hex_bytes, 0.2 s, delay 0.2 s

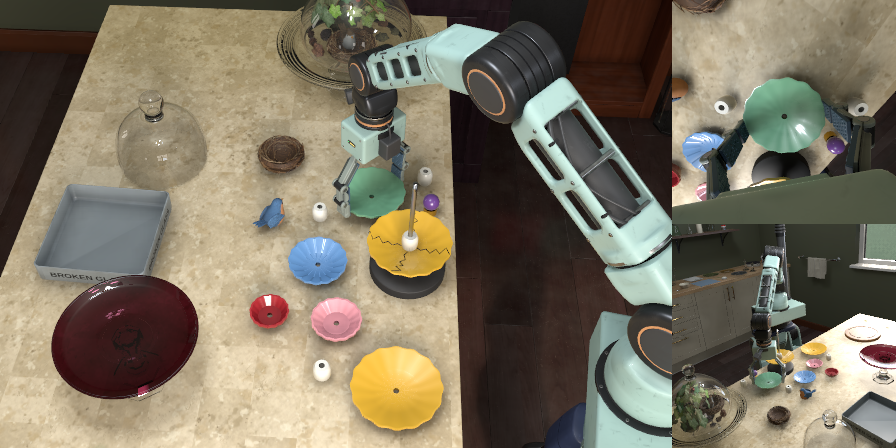R 58 1104 1003, 0 100 0, 77 0 64, 116. Base. Camera 1143, 0 77 64, 100 0 0

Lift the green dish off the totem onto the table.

7F6802832800800800321800800800
